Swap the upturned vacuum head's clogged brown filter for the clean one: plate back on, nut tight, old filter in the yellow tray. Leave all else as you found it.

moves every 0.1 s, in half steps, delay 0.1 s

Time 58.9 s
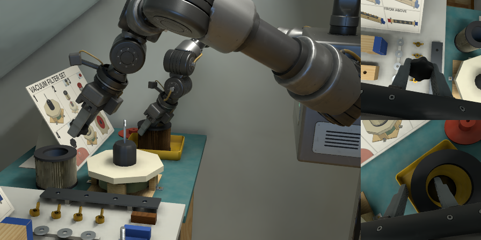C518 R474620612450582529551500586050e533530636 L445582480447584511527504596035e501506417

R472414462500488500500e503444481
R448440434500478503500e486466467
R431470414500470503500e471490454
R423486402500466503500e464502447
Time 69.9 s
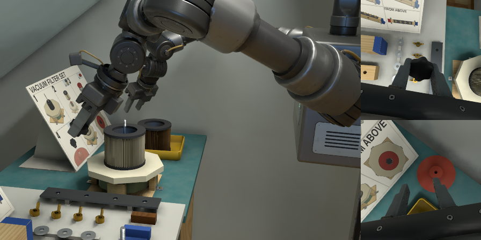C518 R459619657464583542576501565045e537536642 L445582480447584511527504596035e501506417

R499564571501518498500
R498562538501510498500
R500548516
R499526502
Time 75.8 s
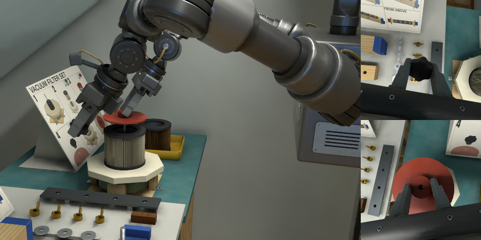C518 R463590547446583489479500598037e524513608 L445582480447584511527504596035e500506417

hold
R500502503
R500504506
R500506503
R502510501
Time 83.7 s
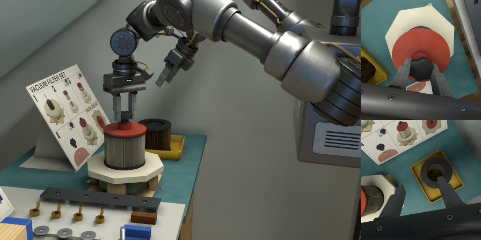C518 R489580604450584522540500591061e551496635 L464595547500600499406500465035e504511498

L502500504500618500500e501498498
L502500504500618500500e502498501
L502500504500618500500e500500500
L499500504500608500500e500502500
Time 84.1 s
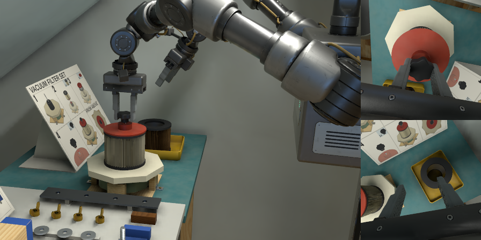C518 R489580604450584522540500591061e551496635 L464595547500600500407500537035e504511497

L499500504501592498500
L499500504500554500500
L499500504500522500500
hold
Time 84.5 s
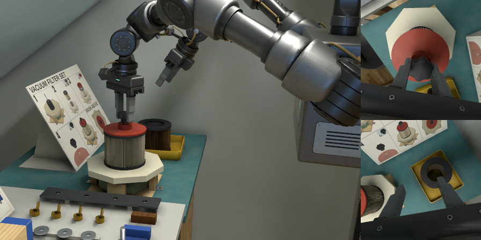C518 R489580604450584522540500591061e551496635 L464595547500600500431500573035e504510498

hold
L499500504500498500519
hold
hold
L500500503
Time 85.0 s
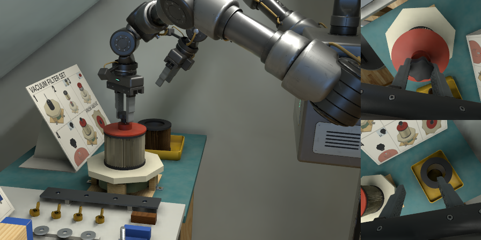C518 R489580604450584522541500591061e551496635 L464595548500600500431500573049e505510498

L500498500500494500500
R501498498 L501498498500464500500
L501498498500430500500
L500500500500404500500
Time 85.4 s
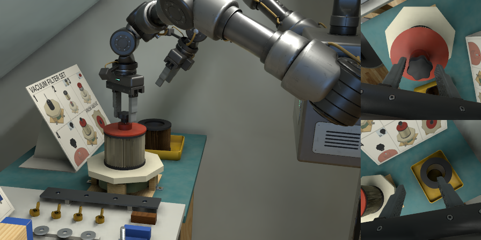C518 R489580604450584522541500591061e551496635 L464595548500600500420500560054e504511498

L500500500500390500500
L498500499500384500500
L500500497500382500500
L501500498500382500500e497508500
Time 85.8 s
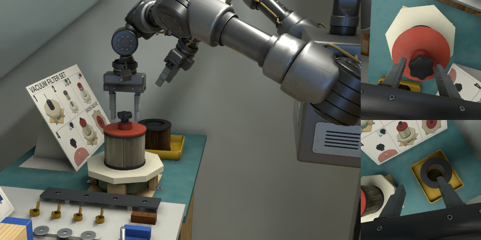C518 R489580604450584522540500591061e551496635 L464595548500600500403500477054e502516498

L500500500500382500500e502498501
L500498500500382500500e502498504
L502500501500382500500e502500501
L500500500500384500500e502498501
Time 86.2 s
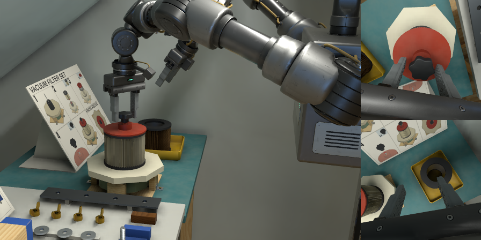C518 R489580604450584522540500591061e551496635 L464595548500600500452500412054e502516498

L500500500500384500500e502498501
L501498498500382500500e498500499
L501500498500382500500e498500499
L500500500500382500500e500498500
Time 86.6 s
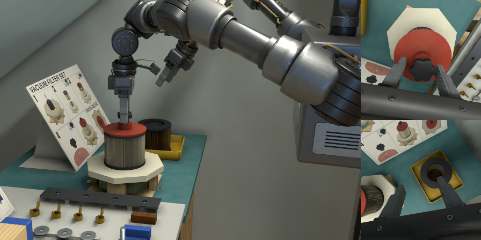C518 R489580604450584522540500591061e551496635 L464594548500600500523500403054e502516498

L500500500500384500500e502498501
L500498500500382500500e500502503
L501500498500384500500e499502502
L500500500500382500500e500500500
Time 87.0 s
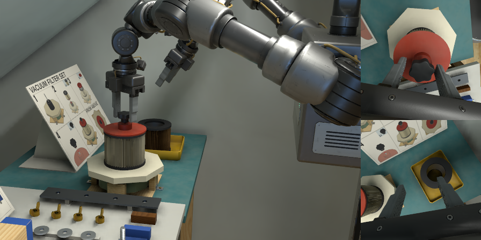C518 R489580604450584522540500591061e551496635 L464595548500600500592500462054e502516498

L500500500500384500500e500500500
L500498500500382500500e500500500
L501500498501382498500e498500499
L500500500501382498500e500498497
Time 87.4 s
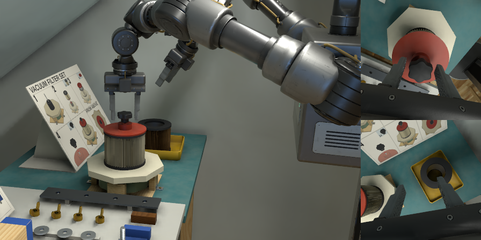C518 R489580604450584522540500591061e551496635 L464594548500600500595500533054e502516498

L500500500500384500500e501498498
L500498500500394500500
L501500498500410500500
L501500498500444500500
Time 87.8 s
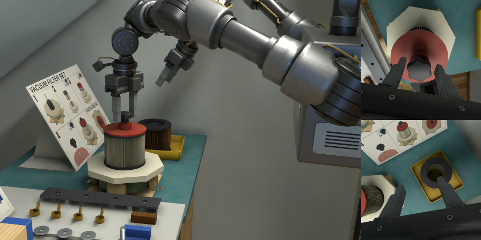C518 R489580604450584522540500591061e551496635 L464594548500600500544500590054e501517498

hold
hold
L500500500
hold
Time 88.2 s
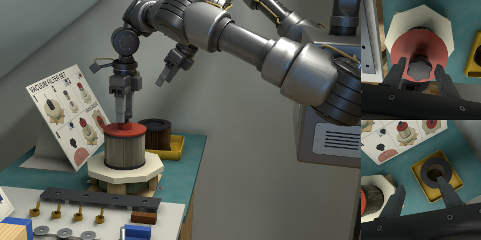C518 R489580604450584522540500591061e551496635 L464594548500600500528500596054e501518498

hold
L500500500500500500460
L500500500500500500460
L500500500500500500460
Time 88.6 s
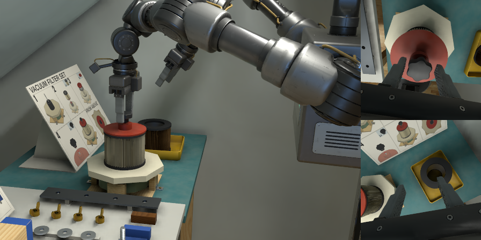C518 R489580604450584522540500591061e551496635 L464595548500600500528500596042e501518498

L501500498500500500460
L502498504501500498464
hold
L502498504500520500500
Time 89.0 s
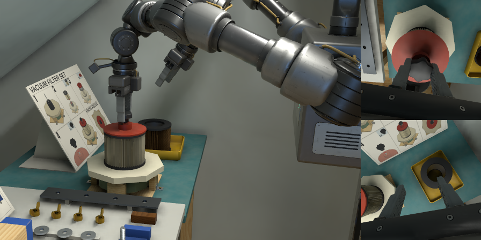C518 R489580604450584522540500591061e551496635 L464595547500600500529500596035e501518498

L502498504500554500500e507482495
L502500504501586498500
L502500504500606500500
L502500504500616500500
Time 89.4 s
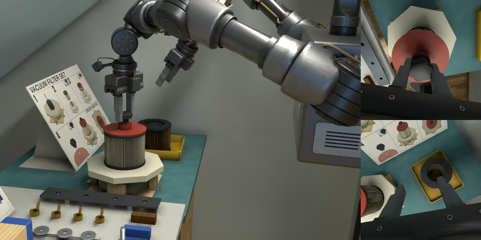C518 R489580604450584522540500591061e551496635 L464595548500600500572500569035e502515498

L503500503501618498500
L502500501501618498500
L500500503500618500500e506490500
L500500503500618500500e500502500
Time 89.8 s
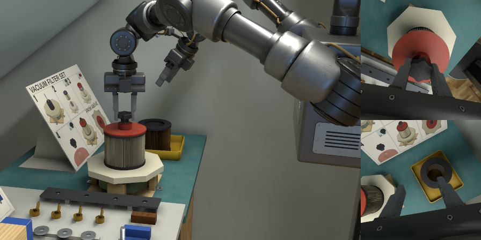C518 R489580604450584522541500591061e551496635 L464595548500600500600500492035e504511498

L500500503500616500500
L500500503500616500500e500500500
L499500502500618500500e497504500
L499500502500618500500e499504502
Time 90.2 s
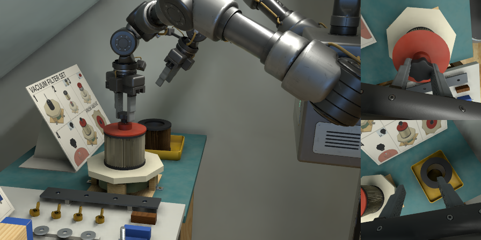C518 R489580604450584522541500591061e551496635 L464595548500600500561500421035e504511497

L499500502500618500500e502500501
L497500503500616500500e500502503
L497500503500618500500e500502503
L497500503500616500500e500504503
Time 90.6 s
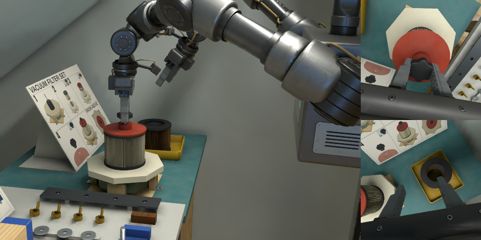C518 R489579604450584522540500591061e551496635 L464595547500600500483500401035e504511497

L497500503500618500500e502502501
L497500503500618500500e502500501
L499502504500618500500e502500501
L499502504500620500500e500500503
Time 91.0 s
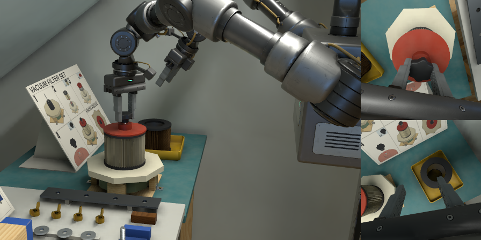C518 R489579604450584522540500591061e551496635 L464595547500600500410500456035e504511497

L499502504500620500500e500502503
L499502504500618500500e500502503
L499502504500616500500e500502500
L499502504500612500500e498504499
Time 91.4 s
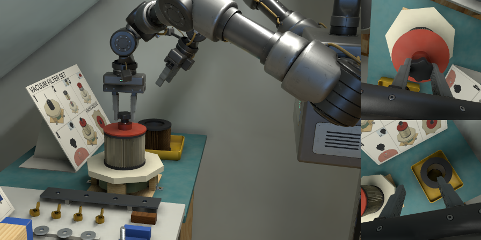C518 R489580604450584522540500591061e551496635 L464595547500600500404500527035e504511497

L500502506500602500500
L500502506500574500500
L502502504502536501500
hold
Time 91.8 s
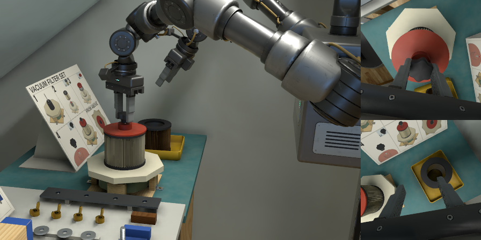C518 R489580604450584522540500591061e551496635 L464595547500600500431500572035e504509497

L502502504500502500500
hold
hold
L502502504500498500519
hold
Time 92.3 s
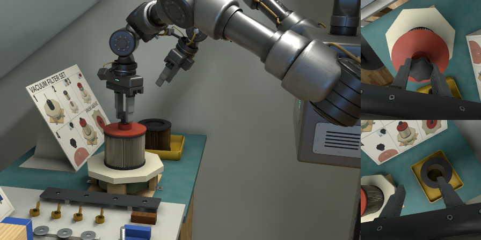C518 R489580604450584522540500591061e551496635 L464595547500600500431500573035e505509497

hold
hold
hold
hold
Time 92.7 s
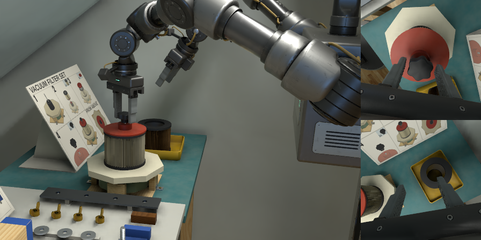C518 R489580604450584522541500591061e551496635 L464595548500600500431500573054e505510498

L498498499500494500500
L500498500500464500500
L500500500500430500500
L500500500502404501500
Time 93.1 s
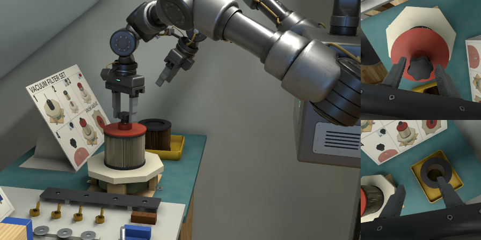C518 R489580604450584522541500591061e551496635 L464595548500600500415500553054e504511498

L498500499502390501500
L500500497500384500500
L501500498500384500500
L500500500500384500500e496512502
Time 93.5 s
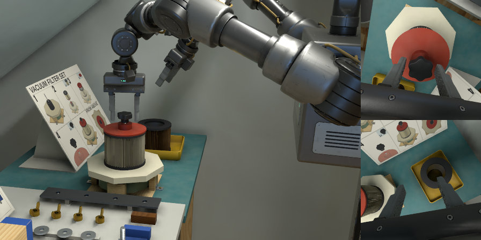C518 R489580604450584522540500591061e551496635 L464595548499600500403499476054e501516497

L500500500500384500500e500502503
L500500500500384500500e503498503
L501500498500382500500e502498501
L501500498500382500500e500500500
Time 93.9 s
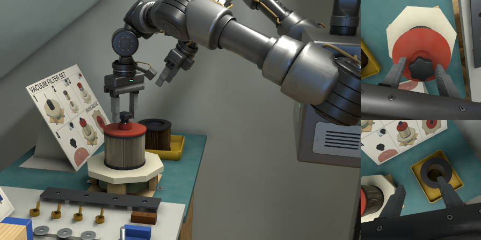C518 R489580604450584522540500591061e551496635 L464595548500600500462500408054e501516497

L500500500500382500500e500500500
L500500500500384500500e502498501
L500500500500382500500e500502500
L500498500500382500500e500502500
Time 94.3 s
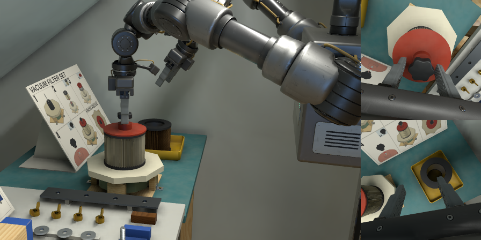C518 R489580604450584522540500591061e551496635 L464595548500600500543500410054e501516498

L500500500501382498500e500500500
L500500497500382500500e500500500
L501500498500382500500e498500499
L500498500500382500500e498500499
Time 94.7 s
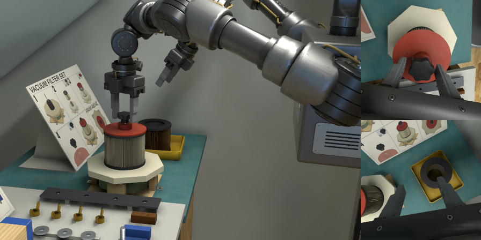C518 R489580604450584522540500591061e551496635 L464595548500600500592500461054e501516497

L500500500500382500500e500498500
L500500500500382500500e500500500
L500500500500382500500e500500497
L500500500500384500500e501498496
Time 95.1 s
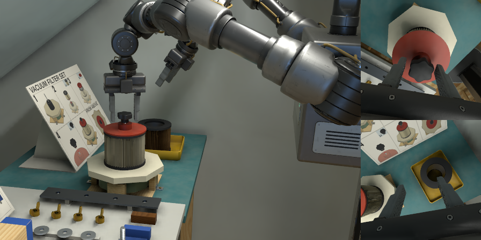C518 R489580604450584522540500591061e551496635 L464595548500600500586500552054e501516497

L501500498500386500500e500500500
L501498498500392500500e498502499
L500500500501410498500
L498500499500446500500
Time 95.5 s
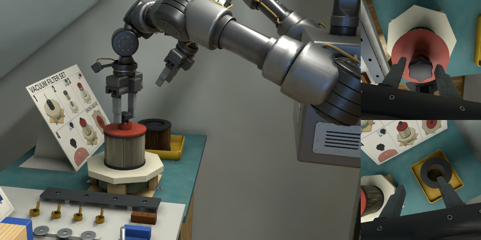C518 R489580604450584522540500591061e551496635 L464595547500600500537500593054e501517497

L500500500500478500500
hold
hold
hold
L500500500500502500460
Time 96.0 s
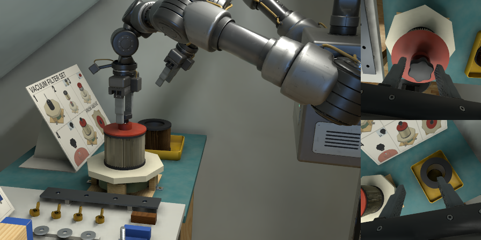C518 R489580604450584522540500591061e551496635 L464595547500600500528500596054e501518497

L500500500500500500460
L500500500500500500460
L500500500500500500460
L500500500500500500464
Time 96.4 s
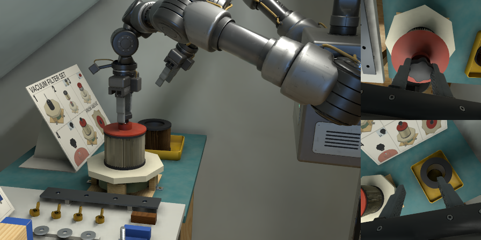C518 R489580604450584522540500591061e551496635 L464595547500600500528500596036e501518497

hold
L500500500500520500500
L500500500500554500500
L500500500500584500500e508478494
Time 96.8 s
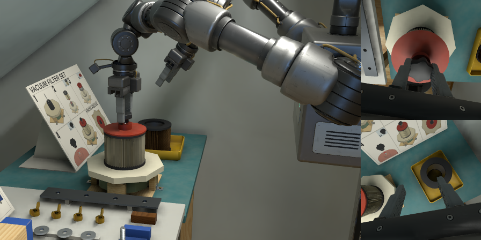C518 R489580604450584522540500591061e551496635 L464595548500600500544500590035e501517497

L500500500500604500500
L501500498500614500500
L501500498500618500500
L500500497500616500500e506488500
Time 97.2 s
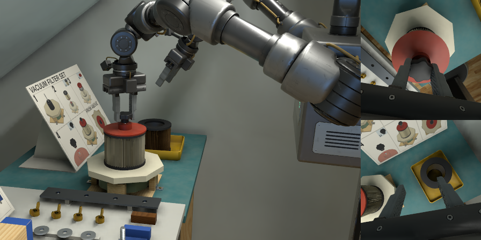C518 R489580604450584522540500591061e551496635 L464595548500600500594500533035e503512497

L500500497500616500500e500498500
L498500499500616500500e499502502
L498500499500616500500
L498500499500616500500e502498501
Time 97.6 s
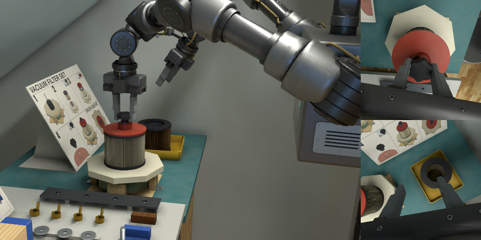C518 R489580604450584522541500591061e551496635 L464595548500600500588500452035e504511497

L498500499500618500500e498504499
L498500499500618500500e498504499
L497500500500618500500e500502500
L496500499500618500500e500502500
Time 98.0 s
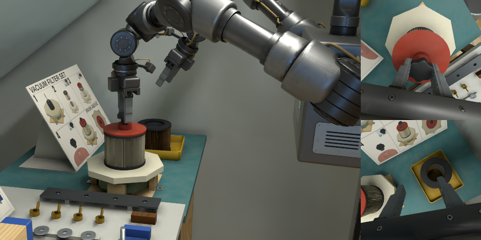C518 R489580604450584522540500591061e551496635 L464595547500600500524500403035e503511497

L497500500500618500500e500502500
L497500500500618500500e500502500
L497500500500618500500
L497500500500618500500e502498501
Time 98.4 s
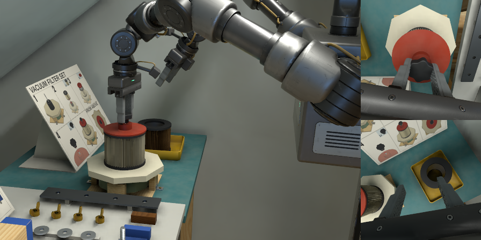C518 R489580604450584522540500591061e551496635 L464595547500600500444500417035e504511497

L496500502500618500500e500502500
L496500502500618500500e499506502
L497500503500618500500e500502500
L497500503500618500500e501500498
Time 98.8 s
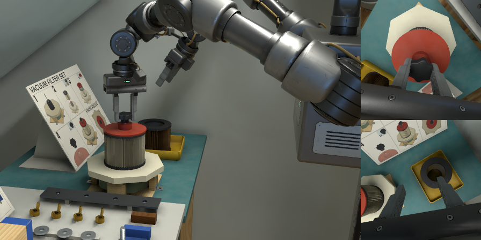C518 R489580604450584522540500591061e551496635 L464595547500600500401500486035e503511497

L499500502500616500500e501498498
L499500502500612500500e501500498
L500500503500602500500e500500497
L500500503500574500500
